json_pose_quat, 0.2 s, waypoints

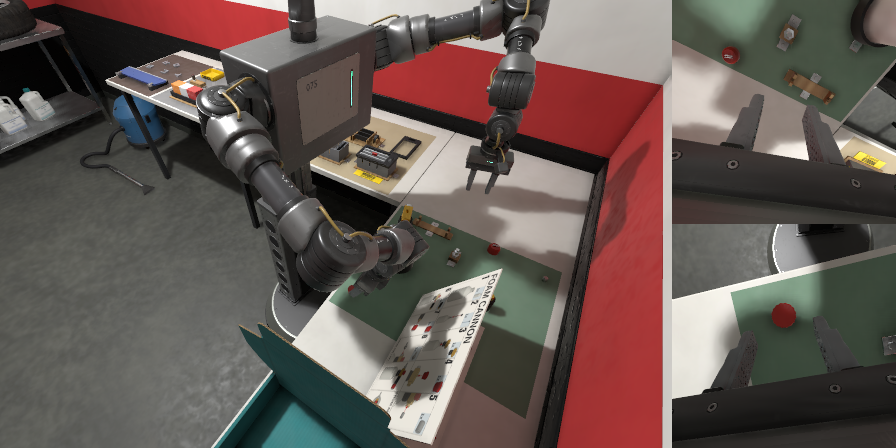R 361 -135 63, -40 -7 -91, -16 99 0, 59. L 486 245 273, 0 -1 -100, -92 -40 0, 42. Base. Camera 681 -568 907, -47 49 -73, 74 68 -1
{"right": {"position": [0.361, -0.135, 0.063], "rotation": [0.208, 0.076, -0.975, 0.018], "gripper": 0.059}, "left": {"position": [0.486, 0.245, 0.273], "rotation": [0.003, 0.837, -0.547, 0.004], "gripper": 0.042}, "base": [0.000, 0.000, 0.000]}

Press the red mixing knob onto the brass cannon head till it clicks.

{"right": {"position": [0.359, -0.135, 0.060], "rotation": [0.206, 0.077, -0.975, 0.015], "gripper": 0.042}, "left": {"position": [0.485, 0.245, 0.273], "rotation": [0.004, 0.839, -0.543, 0.003]}, "base": [0.000, 0.000, 0.001]}
